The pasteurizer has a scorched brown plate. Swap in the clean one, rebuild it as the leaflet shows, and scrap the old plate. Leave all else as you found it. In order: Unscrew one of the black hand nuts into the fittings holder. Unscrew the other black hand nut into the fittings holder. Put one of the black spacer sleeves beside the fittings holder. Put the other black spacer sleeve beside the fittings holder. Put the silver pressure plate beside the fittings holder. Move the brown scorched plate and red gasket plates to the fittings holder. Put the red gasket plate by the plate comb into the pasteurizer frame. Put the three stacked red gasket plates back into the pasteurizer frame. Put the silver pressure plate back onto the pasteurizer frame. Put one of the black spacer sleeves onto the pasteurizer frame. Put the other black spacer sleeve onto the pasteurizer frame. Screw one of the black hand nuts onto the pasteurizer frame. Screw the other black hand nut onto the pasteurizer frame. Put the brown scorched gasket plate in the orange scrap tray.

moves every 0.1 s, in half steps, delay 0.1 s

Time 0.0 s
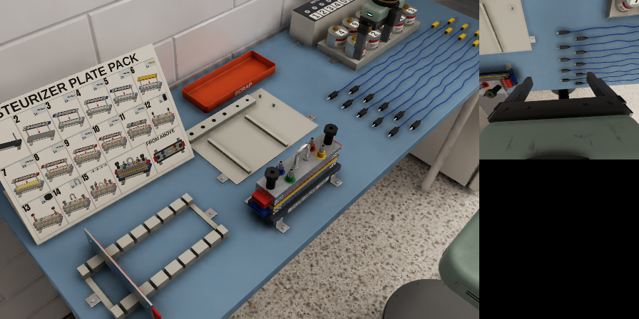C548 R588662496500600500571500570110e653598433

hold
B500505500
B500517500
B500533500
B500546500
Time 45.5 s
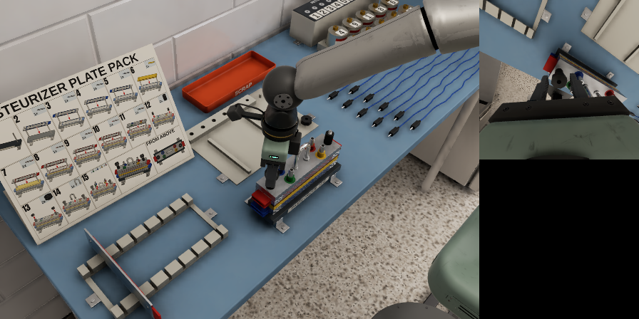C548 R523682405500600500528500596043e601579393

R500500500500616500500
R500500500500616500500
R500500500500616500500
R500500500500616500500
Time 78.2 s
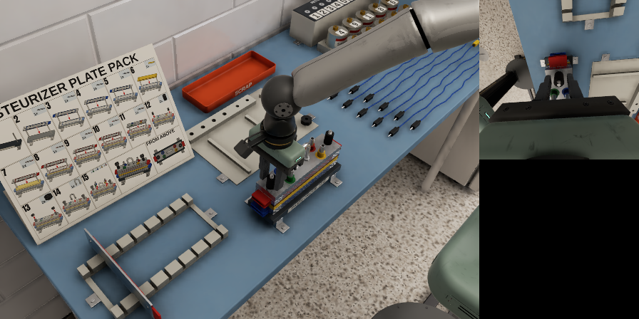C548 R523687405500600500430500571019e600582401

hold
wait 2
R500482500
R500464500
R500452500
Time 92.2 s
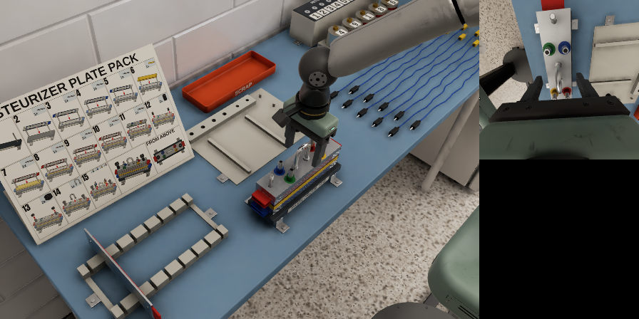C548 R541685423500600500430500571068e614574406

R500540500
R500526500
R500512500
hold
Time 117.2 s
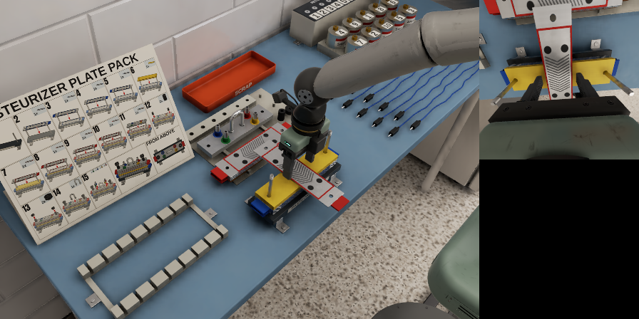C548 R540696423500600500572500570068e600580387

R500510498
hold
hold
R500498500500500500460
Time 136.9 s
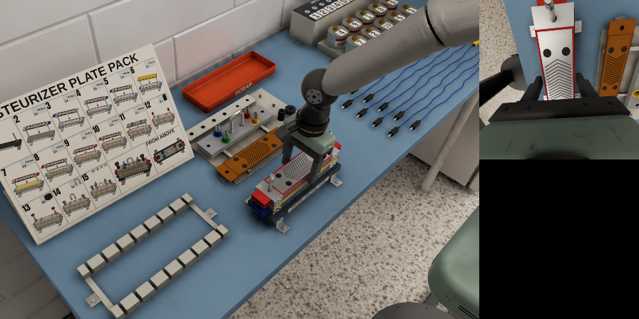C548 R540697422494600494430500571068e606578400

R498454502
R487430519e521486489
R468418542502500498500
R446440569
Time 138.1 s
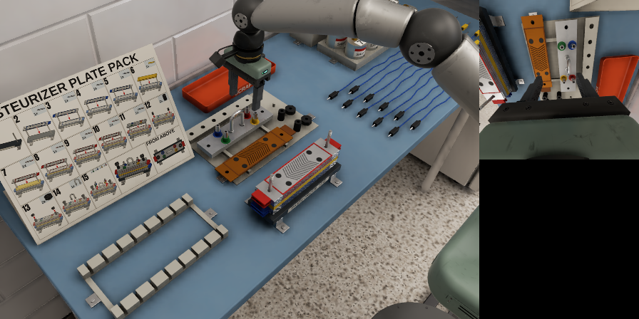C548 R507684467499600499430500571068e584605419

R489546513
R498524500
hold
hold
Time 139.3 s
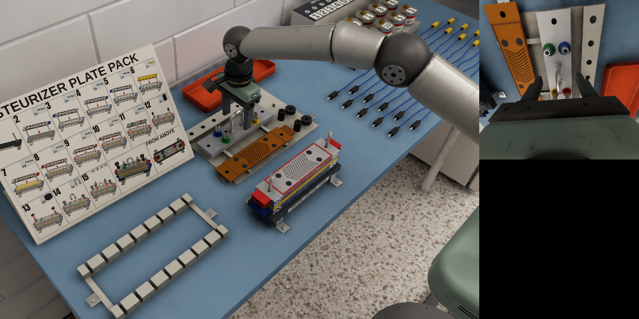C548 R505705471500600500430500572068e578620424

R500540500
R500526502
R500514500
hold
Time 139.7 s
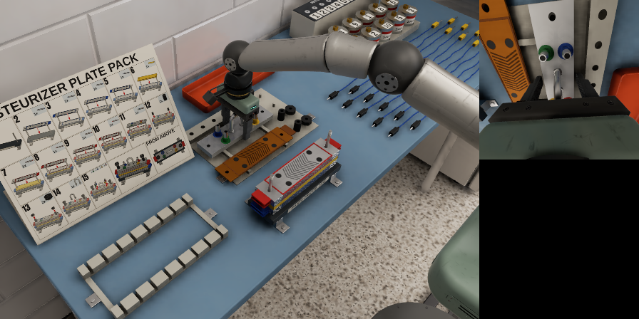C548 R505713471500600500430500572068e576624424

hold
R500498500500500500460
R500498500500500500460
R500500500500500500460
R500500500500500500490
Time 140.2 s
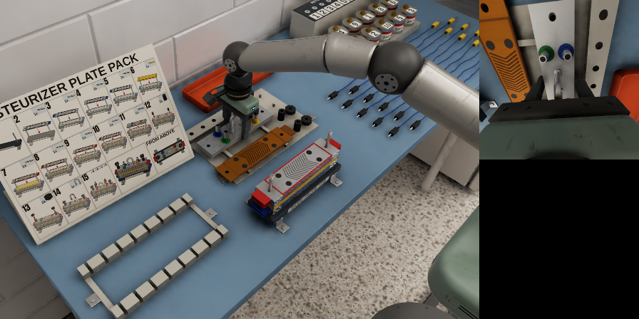C548 R504713471500600500430500572057e576625424

R500500500500500500490
R500500500500500500490
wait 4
R500484500
R500466500
R500442502
R502420498
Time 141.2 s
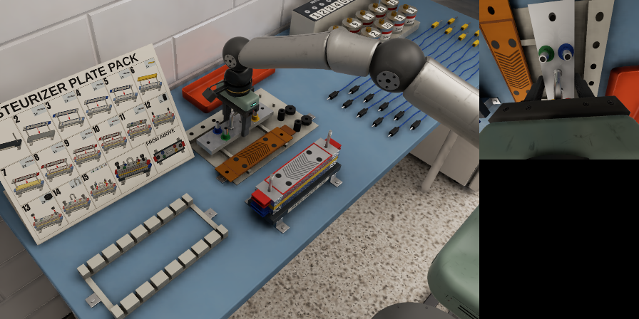C548 R505708471500600500430500572058e577623424

R508400492
R517388479
R532396456
R549412435
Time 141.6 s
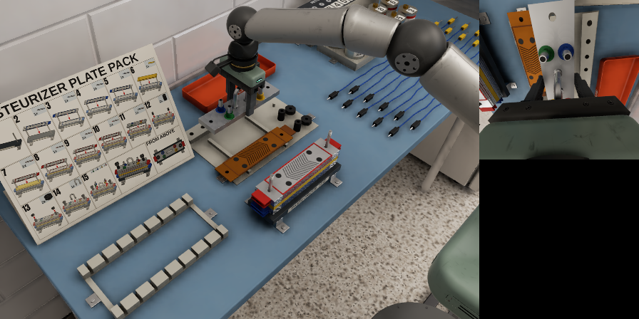C548 R507687467500600500430500572058e581612421

R564440416
R573468408e562406431
R575486402
R575494402
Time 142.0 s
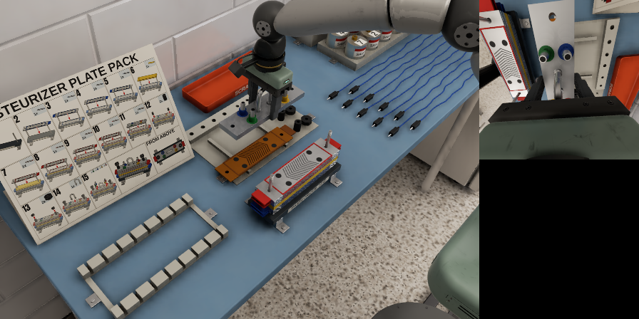C548 R521676448500600500430500572058e594589408

R575498406
R569498410
R554496429
R539500450
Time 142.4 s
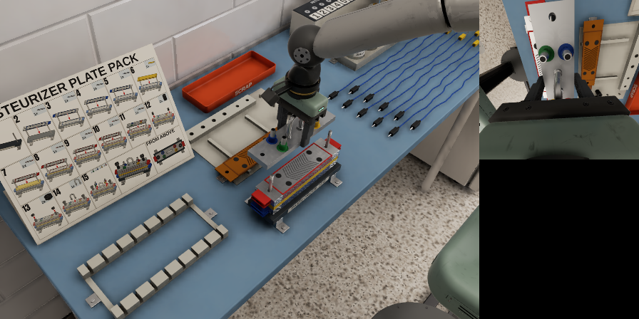C548 R537676428500600500430500572058e608576397

R521508473
R507512490
R502508498500500500500
R500500500
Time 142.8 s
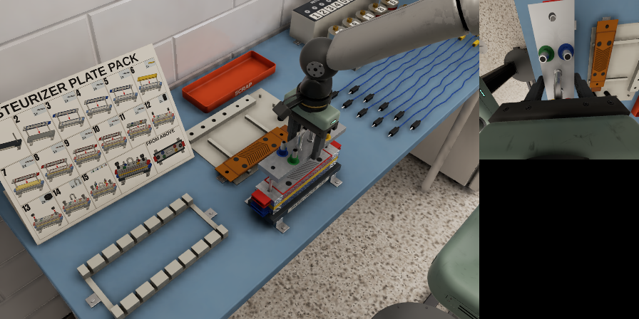C548 R541679422500600500430500572058e612573394

hold
hold
R500498500
hold
R500498500
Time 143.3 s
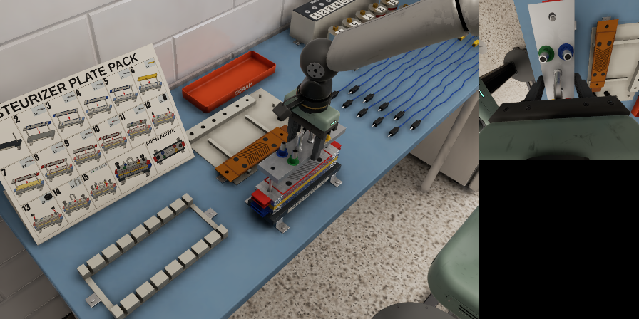C548 R541679422500600500430500572058e612573394

R500504498
R500512498
R500518498
R500518500
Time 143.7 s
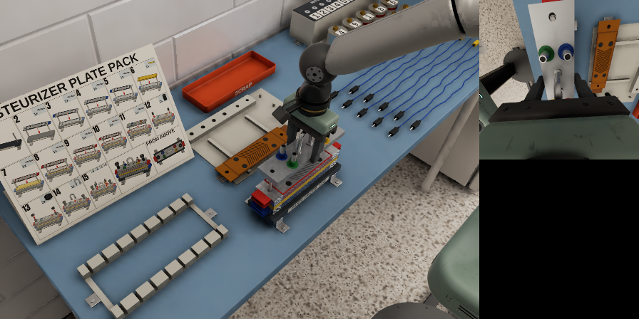C548 R540682422500600500430500572058e611573394

R498510498
hold
R502500498
R504500498
R506500500
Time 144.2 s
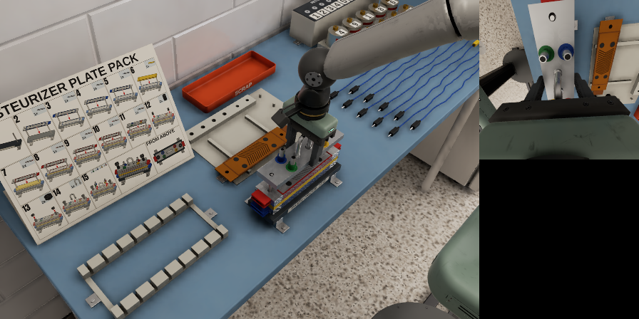C548 R540683422500600500430500572058e610574394

R504500504
R500500506
R496500504
R496500500
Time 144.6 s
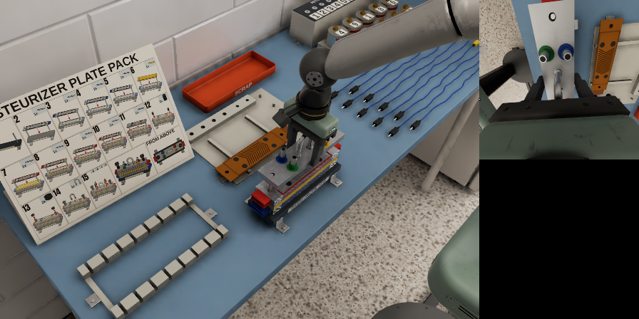C548 R541684422500600500430500572058e610574394

R500500498
hold
hold
hold
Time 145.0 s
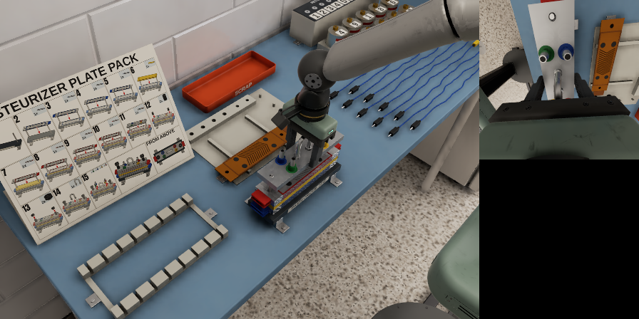C548 R541685422500600500430500572058e610574395

R500508500
R500522500
R500530500
R502530500
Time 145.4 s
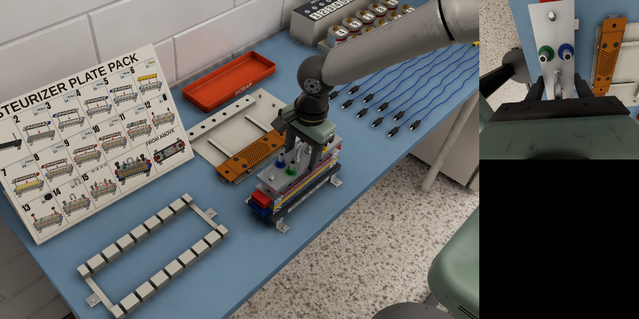C548 R540688422500600500430500572058e608575395

R500524500
R500514500
hold
R502502500500500500510
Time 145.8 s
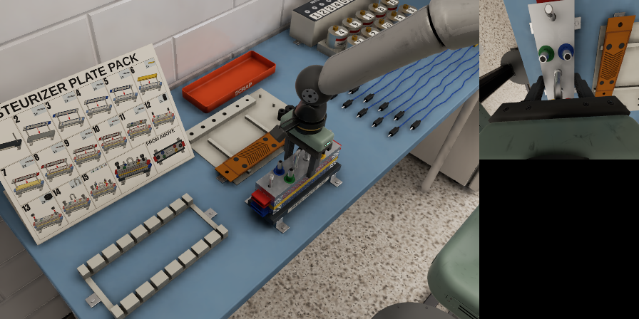C548 R540693422500600500430500572058e605577396

hold
hold
hold
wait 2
R500482500
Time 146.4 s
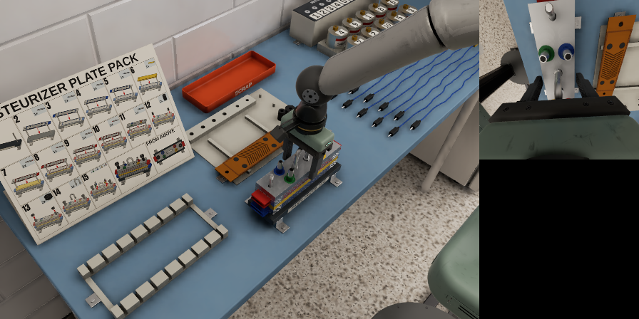C548 R541694422500600500430500572068e605577396

R500460500
R500432500
R498412504500500500466
R497406526e532482492
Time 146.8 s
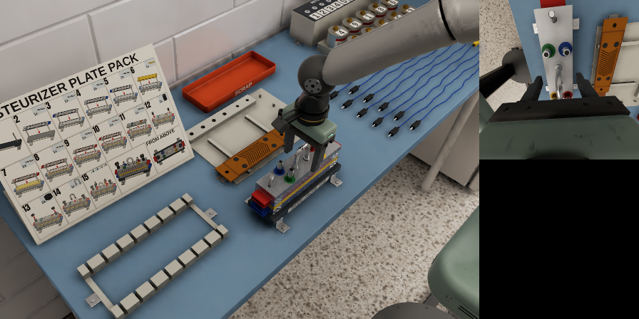C548 R541685422500600500430500572068e610574395

R495416554
R493452585
R492486611
R489502623
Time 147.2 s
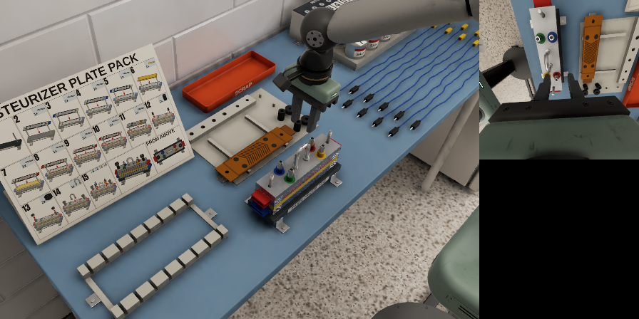C548 R540668434500600500430500572034e614573396

R489502623
R490506621
R490516619
R490534613
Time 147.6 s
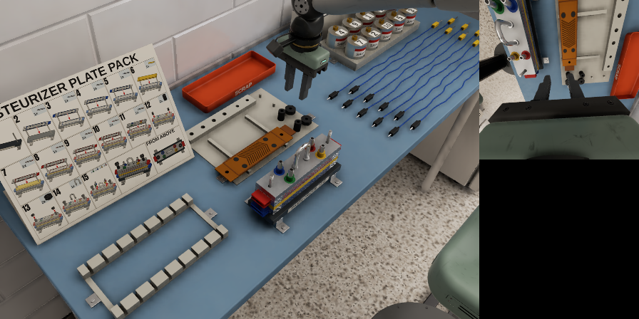C548 R538668461500600500430500572034e606580409

R492556603
R492582581
R495600556
R496602530e469550528
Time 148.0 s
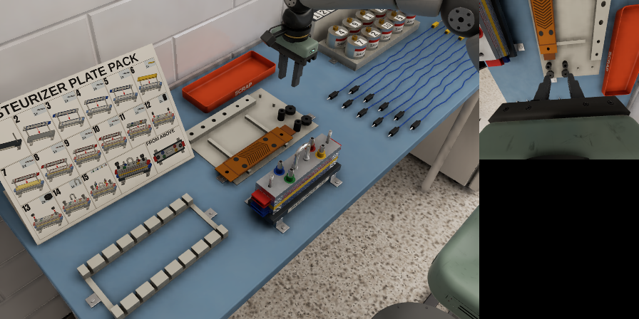C548 R537681483500600499430501572034e598593424

R497594512
R498570502
R502546500
R502522498
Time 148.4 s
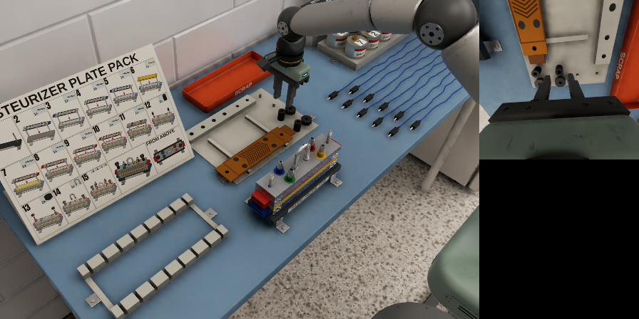C548 R536700488500600500430500572034e593603429

hold
hold
hold
hold
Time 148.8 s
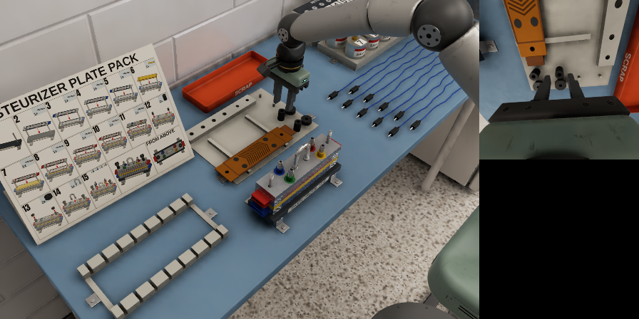C548 R536703488500600500430500572034e592603430

R498512500
R498526502
R500534502
R500534500
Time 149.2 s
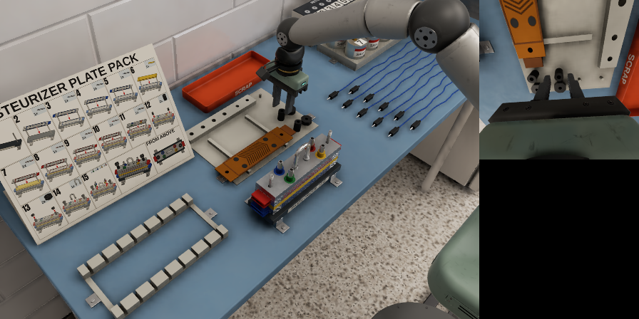C548 R536707488500600500430500572034e592605430

R500528500
R500520500
R502510500
R500504500
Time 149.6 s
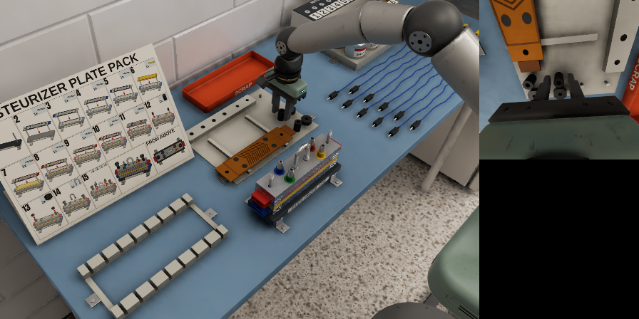C548 R536712488500600500430500572034e590608432

hold
R500500500500500500466
hold
hold
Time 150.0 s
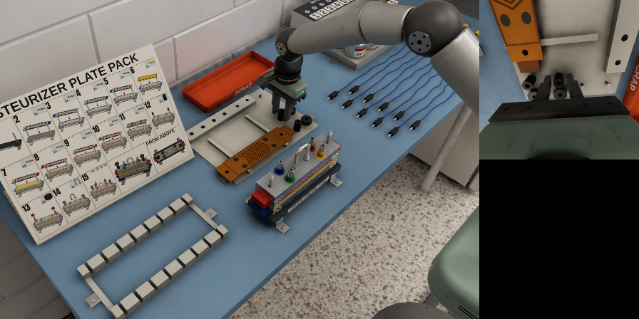C548 R536713488500600500430500572019e590608432

hold
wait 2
R500482500
R500458500
R500428498
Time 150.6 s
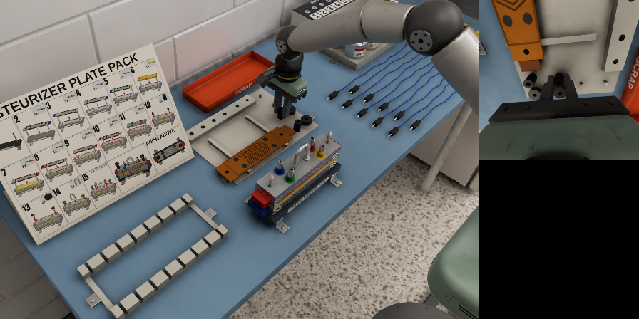C548 R536710488500600500430500572019e591607432

R500406494
R497392480
R494388464e520448457
R491396440500498498500
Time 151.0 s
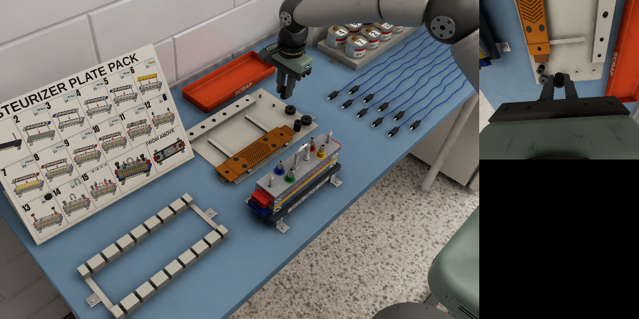C548 R536688485499600500430500572019e595598427

R488412419
R487436401
R484458389
R482478381
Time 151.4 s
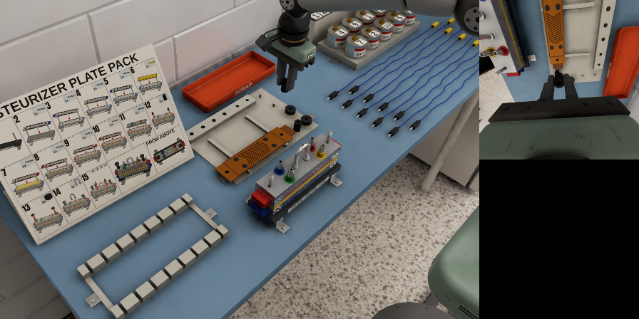C548 R532671466500600500430500571019e600586414

R481492379
R483498379
R481500377
R481500375
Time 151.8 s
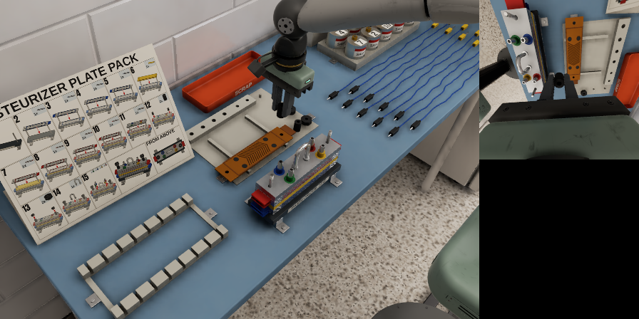C548 R528669438500600500430500571019e603579401

R481500379
R484500385e503492452
R486504395
R490518428
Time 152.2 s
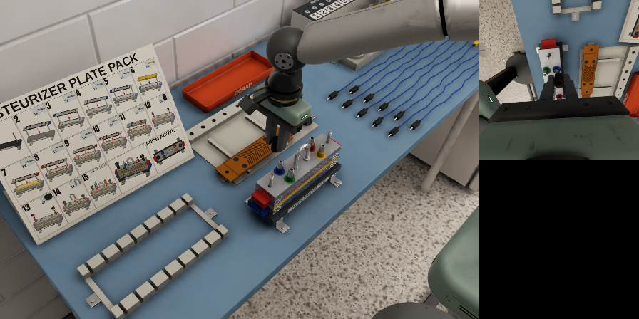C548 R524669412500600500430500571019e605577391

R494532468
R497534490
R500526498
R500512502
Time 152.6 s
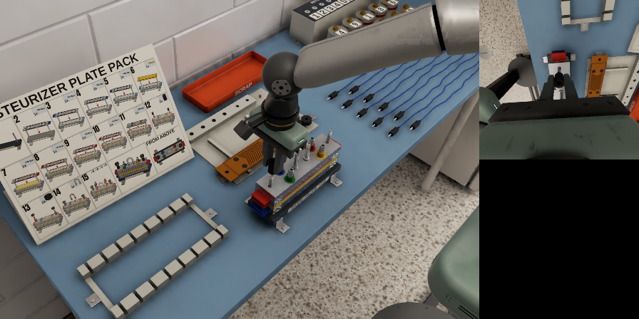C548 R523675405500600500430500571019e603578387

hold
R500500500
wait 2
R500508500
R500516500
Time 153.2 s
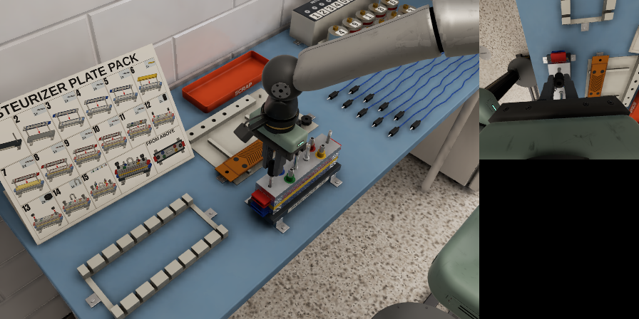C548 R523676405500600500430500571019e602578387

R500522500
R500522500
R498514498
R498504496
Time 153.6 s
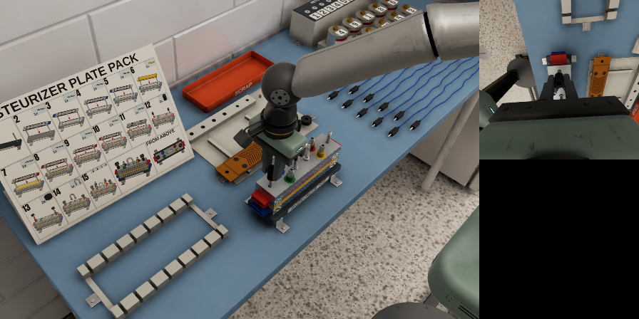C548 R523681405500600500430500571019e600579388

R502500496
R504500498500500502500
R504498502
R502498504
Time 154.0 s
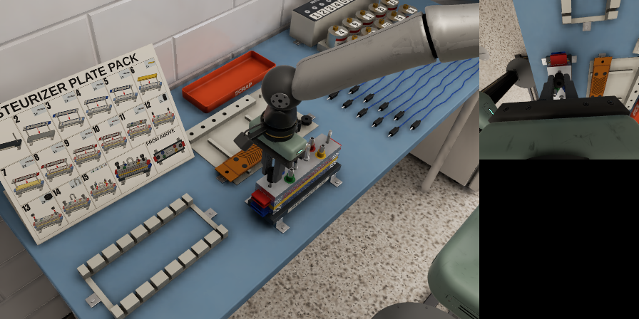C548 R523681405500600501430499571019e601579387

R498500504
R494500502
R498502500
R500504500
